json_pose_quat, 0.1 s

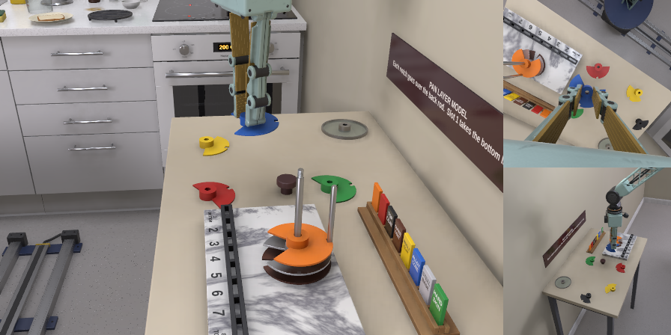R 805 29 1058, 0 2 -100, -44 90 2, 29. Base. Camera 779 -788 1377, 3 88 -47, 100 -4 0
{"arm": {"position": [0.805, 0.029, 1.058], "rotation": [0.000, -0.227, 0.974, 0.008], "gripper": 0.029}, "base": [0.000, 0.000, 0.000]}

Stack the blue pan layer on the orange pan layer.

{"arm": {"position": [0.822, -0.030, 1.074], "rotation": [0.000, -0.227, 0.974, 0.000], "gripper": 0.018}}
